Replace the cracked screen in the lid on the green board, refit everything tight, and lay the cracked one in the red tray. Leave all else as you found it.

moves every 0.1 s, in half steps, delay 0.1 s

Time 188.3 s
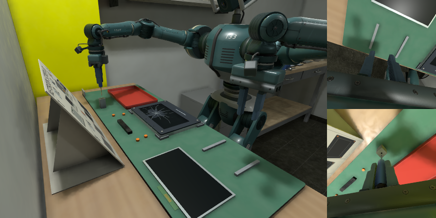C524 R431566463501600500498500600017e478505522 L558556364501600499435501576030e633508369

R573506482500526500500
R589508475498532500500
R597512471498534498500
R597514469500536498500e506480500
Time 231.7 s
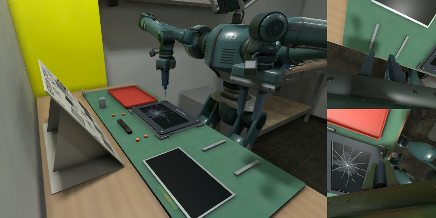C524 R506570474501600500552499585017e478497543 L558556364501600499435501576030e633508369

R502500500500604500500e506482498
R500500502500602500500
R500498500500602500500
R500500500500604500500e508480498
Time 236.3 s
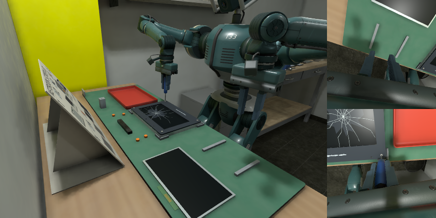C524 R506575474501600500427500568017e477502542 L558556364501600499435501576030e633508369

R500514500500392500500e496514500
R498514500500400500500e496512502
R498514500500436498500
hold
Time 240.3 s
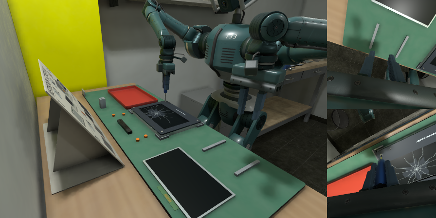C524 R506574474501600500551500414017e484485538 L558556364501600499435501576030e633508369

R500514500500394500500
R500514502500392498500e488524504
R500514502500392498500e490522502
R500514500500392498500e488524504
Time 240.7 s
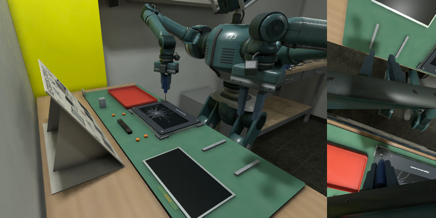C524 R507574474501600500594499466017e482488539 L558556364501600499435501576030e633508369

R500514500500394500500e488526502
R498514500498394498500e490524504
R498514500498392498500
R498514500500392498500
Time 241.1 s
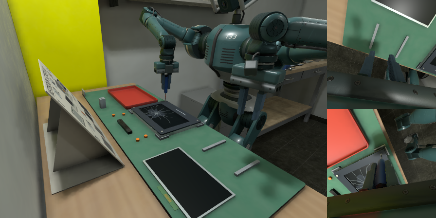C524 R507574474501600500591499542017e480492540 L558555364500600499435501576030e633508369

R500514500500392500500
R500514500498392500500e494518502
R500514500498394498500e494516504
R498514500500394498500e494520500
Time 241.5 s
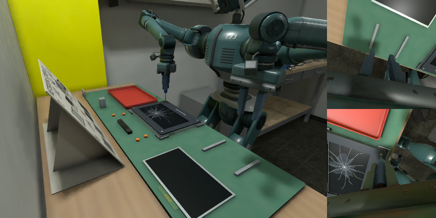C524 R507574474500600500524500597017e479496541 L558556364501600499435501576030e633508369

R500514498500392498500e492520500
R500514500500392498500e492520504
R500514500498394500500e494520502
R500514500498392498500e496520500
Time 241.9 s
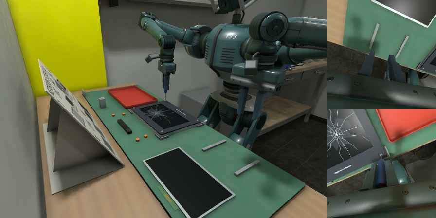C524 R506574474501600500457500590017e478497541 L558555364501600499435501576030e633508369

R500514500500392498500
R500514500500392498500
R500514500500392500500
R500514500500400498500e496514500
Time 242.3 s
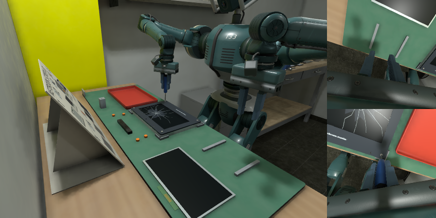C524 R506574474501600500403501523017e477501542 L558556364501600499435501576030e633508369

R500514500500436498500
hold
hold
hold
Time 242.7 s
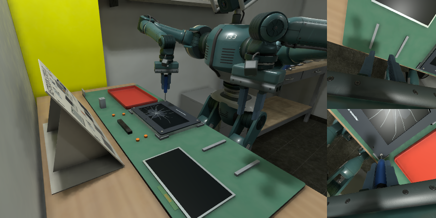C524 R506574474501600500401501487017e477501542 L558555364501600499435501576030e633508369

R500502500
R500490500498506498500
R500488500498542498500
R500494500500582500500
R500500500500600500500e506482496
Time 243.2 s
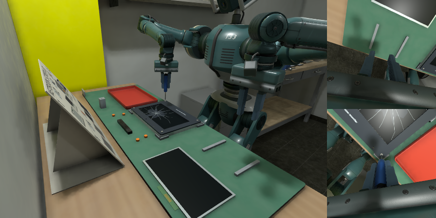C524 R506573474502600500400502509017e477501543 L558555364501600499435501576030e633508369

R500500500500604500500
R500500500500604500500
R500500500500604500500
R500500500500606500500e506484498
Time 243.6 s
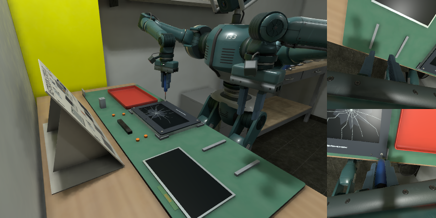C524 R506573474501600500435501576017e478498542 L558555364501600499435501576030e633508369

R500500500500604498500
R500500500500604500500e506482498
R500500500500604500500
R500500500500604500500
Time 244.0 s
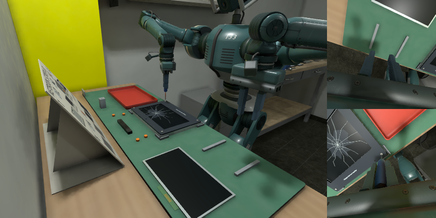C524 R506573474501600500508500600017e479494542 L558555364501600499435501576030e633508369

R500500500500606500500e508482496
R500500500500606500500
R500500500500604500500
R500500500500604500500e508482496
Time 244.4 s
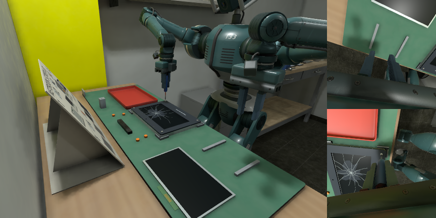C524 R506573474501600500570499572017e481491541 L558556364501600499435501576030e633508369

R500500500500604500500
R500500500500604500500e512476494
R500500500500604500500
R500500500500604500500
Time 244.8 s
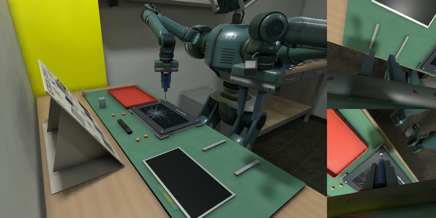C524 R506573474501600500600499501017e483487540 L558556364501600499435501576030e633508369

R500500500500606500500e512478494
R500500500500606500500
R502500500500604500500e516474489
R500500500500604500500
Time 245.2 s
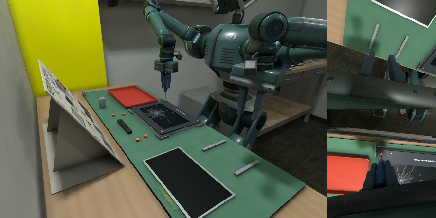C524 R506573474501600500564499423017e486481538 L558556364501600499435501576030e633508369

R500502500500598500500
R500512500500562500500e498504494
R500518500500514500500e486522498
R500514500500458500500e484526503
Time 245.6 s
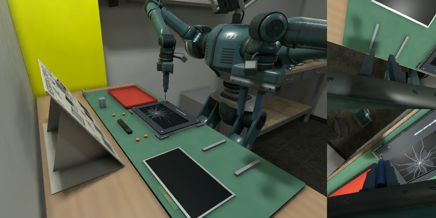C524 R507574474501600500514500401017e486480537 L558556364501600499435501576030e633508369

R500512500500416500500e484526505
R498512500500398500500e484528507
R498512500500394498500e484528507
R498512500500394498500e484528507
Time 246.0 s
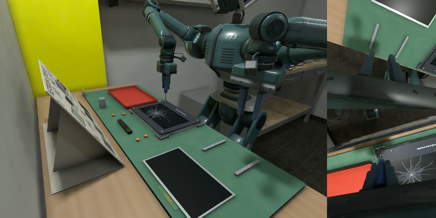C524 R507574474501600500567500426017e484485538 L558556364501600499435501576030e633508369

R500512500498392500500e486526504
R500512500498392500500e488524506
R500512500498392500500e488526506
R500512498500392498500e488524504
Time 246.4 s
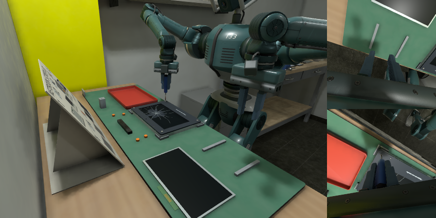C524 R507574474500600500599500485017e482488539 L558556364501600499435501576030e633508369

R500512498500394498500e490522502
R500512498498394498500e490522504
R500512498498392498500e490524504
R500512498498392498500e490524504
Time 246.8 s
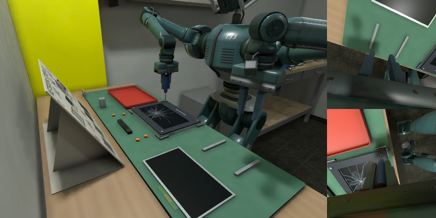C524 R507574474500600501581499559017e480492540 L558555364501600499435501576030e633508369

R500512498498392498500e492522504
R500512498498392498500e492520504
R502512498498392498500e492522504
R502512498500394498500e490522506
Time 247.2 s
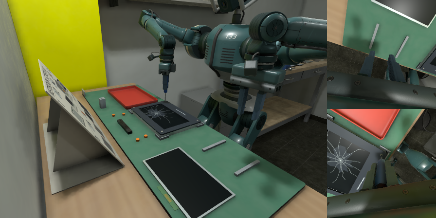C524 R506574474500600500514500599017e479495541 L558555364501600499435501576030e633508369

R502512500500394498500e494518502
R502512500500392498500e494518502
R502512500500392498500e492522504
R500512500500394496500e494520504
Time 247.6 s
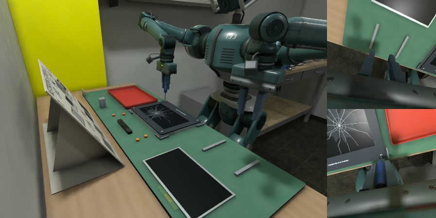C524 R506574474500600500440500580017e478498541 L558556364501600499435501576030e633508369

R500512500500392496500e494518504
R502512500500392498500e494516502
R502512500500400500500e494516502
R502512500500436498500e496514502
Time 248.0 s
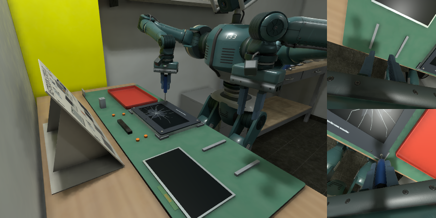C524 R506574474501600500401501514017e477500542 L558555364501600499435501576030e633508369

hold
hold
R502512500500498498500
R502510500
R502500502
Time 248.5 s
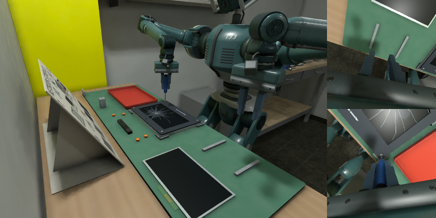C524 R506574474500600500401500486017e477501542 L558556364501600499435501576030e633508369

R502490502500506498500
R500488500500542500500
R498494498500582500500e504486500
R498500500500600500500
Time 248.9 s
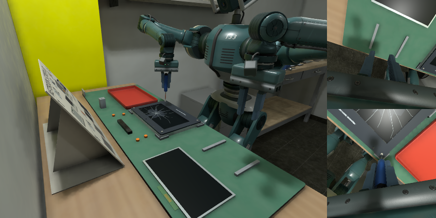C524 R507573474501600500402501518017e478500542 L558556364501600499435501576030e633508369

R500500500500604500500
R502500500500606500500e504484500
R500500500500604500500
R500500500500604500500
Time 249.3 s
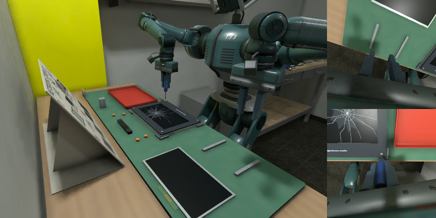C524 R507573474501600500443501582017e478497542 L558555364501600499435501576030e633508369

R500500500500606500500e506484498
R500500500500606500500
R500500500500604500500
R500500500500604500500e506482498
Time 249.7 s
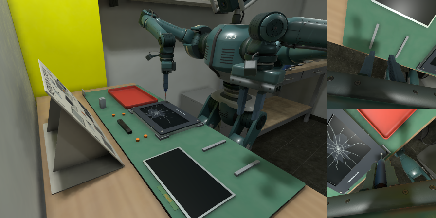C524 R507572474501600500508500600017e479494542 L558556364501600499435501576030e633508369

R498500500500604500500
R500500500500604500500
R500500500500604500500e510480496
R500500500500606500500
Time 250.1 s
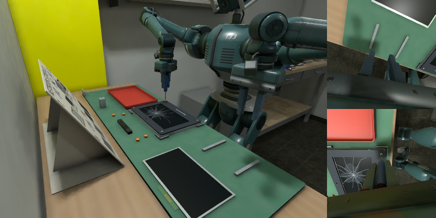C524 R506573474501600500576499565017e481491541 L558556364501600499435501576030e633508369

R500500500500604500500
R500500500500604500500e510478494
R500500500500604500500
R500500500500606500500
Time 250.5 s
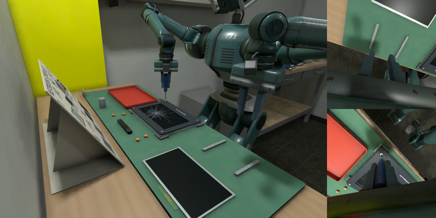C524 R506573474501600500598499482017e483485540 L558555364501600499435501576030e633507369

R500500500500606500500e516476491
R500500500500604500500
R500500500500604500500
R500500500500604500500
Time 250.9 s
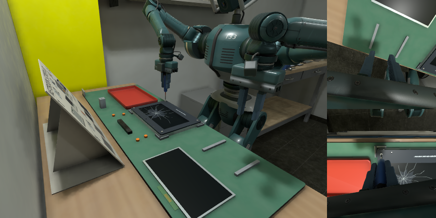C524 R506573474501600500564499423017e486482539 L558556364501600499435501576030e633508369

R500502500502596500500e504494494
R500510500502562500500
R500518500500516500500
R500514498498460500500
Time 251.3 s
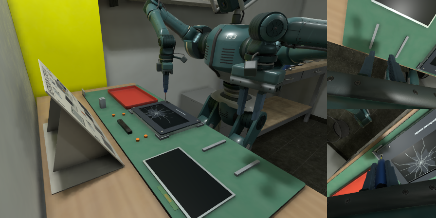C524 R506574474501600500514500401017e487480537 L558556364501600499435501576030e633508369

R500508500500416500500
R500508500500398498500
R500508500500394498500
R502508500498392498500e486524506
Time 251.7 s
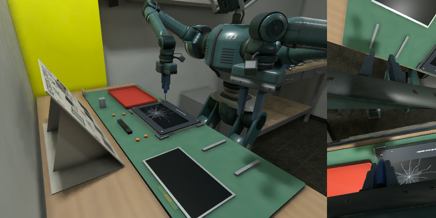C524 R506574474501600500567500426017e484484538 L558556364501600499435501576030e633508369

R502508500498394498500e490520504
R502508500500394500500
R500508500500392500500
R500508500500392498500
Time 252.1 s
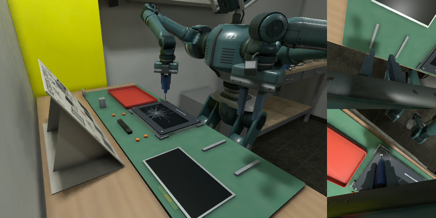C524 R507574474500600500600500495017e482488539 L558556364501600499435501576030e633508369

R500508500500394498500e490520506
R500508500500394498500e492518504
R500508500500392498500e492520504
R500508500500392498500e492520504
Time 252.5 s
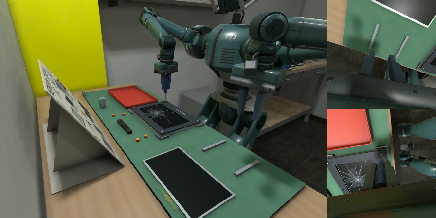C524 R506574474501600500574499567017e480492540 L558556364501600499435501576030e633508369

R500508500498394498500e494518502
R500508500498394500500
R500508500500392500500
R500508500500394500500
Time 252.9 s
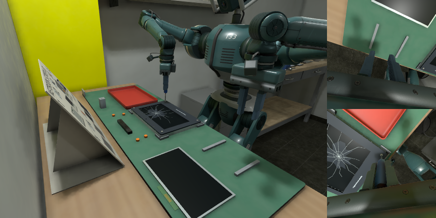C524 R507574474501600500494500600017e479496541 L558555364501600499435501576030e633508369

R500508500500394498500e494516504
R500508500500394498500e496512502
R500508500500392500500e496512500
R500508500500392500500e494516502
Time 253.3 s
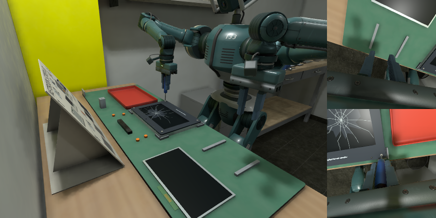C524 R507574474501600500425500566017e478498541 L558556364501600499435501576030e633508369

R500508500500394498500e494518504
R500508500500394498500e494518504
R500508500498400498500e496516504
R500508500498436500500
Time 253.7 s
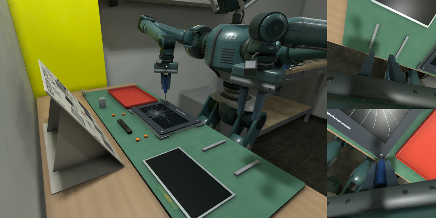C524 R506574474501600500400501505017e477500542 L558555364501600499435501576030e633508369

hold
hold
R500508498500498498500
hold
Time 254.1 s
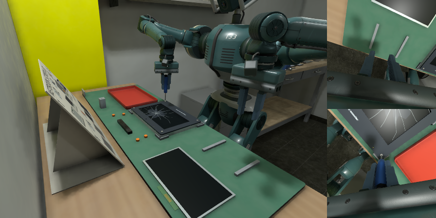C524 R506574474501600500401501486017e477501542 L558556364501600499435501576030e633508369

hold
R500498500
R502490500498506500500
R500488500498544500500
R500494500500582500500e504486500
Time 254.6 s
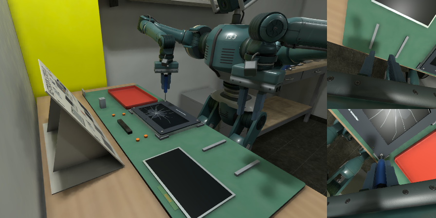C524 R506574474501600500401501488017e477501543 L558556364501600499435501576030e633508369

R500500500500600500500
R500500500500604500500
R500500500500604498500e506486496
R500500500500604498500
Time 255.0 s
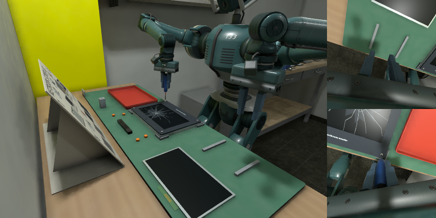C524 R507573474501600500421501562017e478498542 L558556364501600499435501576030e633508369

R500500500500606500500
R500500500500606500500e506484496
R500500500500604500500
R500500500500604500500
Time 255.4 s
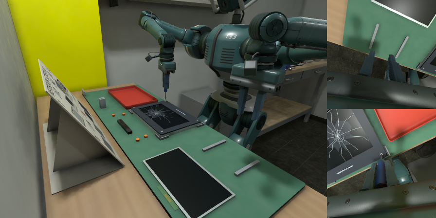C524 R506573474501600500479500598017e479495542 L558555364501600499435501576030e633508369

R500500500500604500500e508484496
R500500500500604500500
R500500500500606500500e508480496
R500500500500604500500
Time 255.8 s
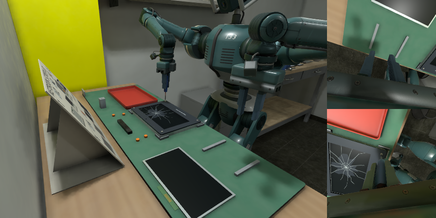C524 R506573474501600500554500584017e480492541 L558556364501600499435501576030e633508369

R500500500500604500500
R500500500500606500500e510480496
R500500500500606500500
R500500500500604500500e512476494
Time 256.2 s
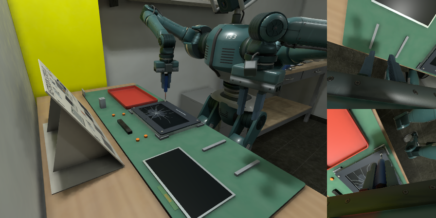C524 R506573474501600500599499511017e483487540 L558556364501600499435501576030e633508369

R500500500500604500500
R498500500500604500500
R500500500500604500500e516476493
R500500500500606500500
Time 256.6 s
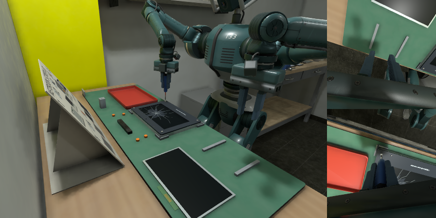C524 R506573474501600500584499446017e484483539 L558556364501600499435501576030e633508369

R500500500500604500500
R500502500500596500500e502496498
R500510500500560500500
R500518500500516500500
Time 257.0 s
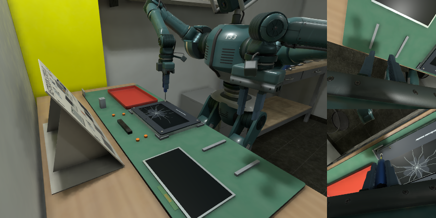C524 R506574474501600500517500401017e487480537 L558556364501600499435501576030e633508369

R500514500500460500500
R500512500500416498500
R500512500500398498500
R502512500500394498500
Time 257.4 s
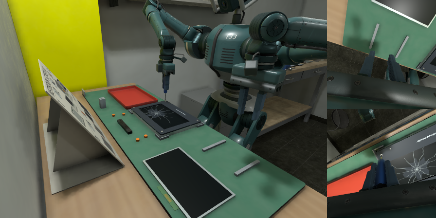C524 R506574474501600500543500410017e485482537 L558556364501600499435501576030e633508369

R502512500500392500500e486524504
R500512500500392498500e488522504
R500512500500394498500e486524506
R500512500498394498500e488524506
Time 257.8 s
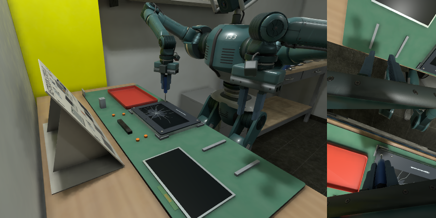C524 R506574474501600501597500476017e482488539 L558556364501600499435501576030e633508369

R500512500498392498500e488524506
R500512500500392498500e488526504
R500512500500394500500e490522504
R500512500500394498500e490522504
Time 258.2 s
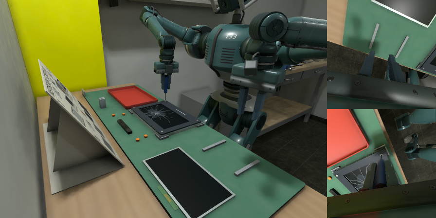C524 R506574474501600500586499552017e480492540 L558556364501600499435501576030e633508369

R500512500500392498500e490522504
R500512500500392498500e490520506
R500512500498394500500e492520504
R500512500498394500500e492520504
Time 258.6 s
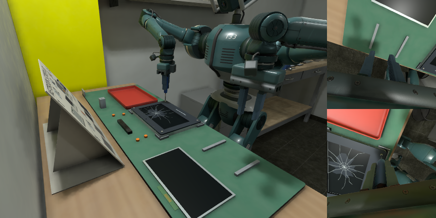C524 R507574474501600500524499597017e479495541 L558556364501600499435501576030e633508369

R500512500500394498500e492520504
R498512500500392498500e494518502
R500512500500392498500
R500512500500392500500
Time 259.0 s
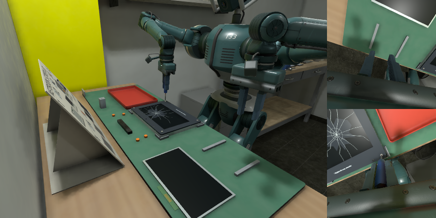C524 R506574474501600500457500590017e478497541 L558556364501600499435501576030e633508369

R500512500500394500500
R500510500498394498500e496514506
R500510500498392498500e498512502
R500510498500400500500e496514498
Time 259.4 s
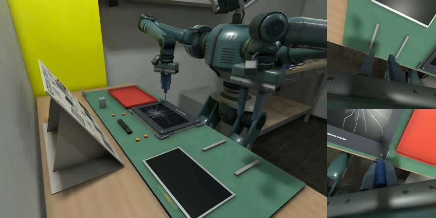C524 R506574474501600500406501533017e477500542 L558556364501600499435501576030e633508369

R500510498500436500500e496512500
hold
hold
hold
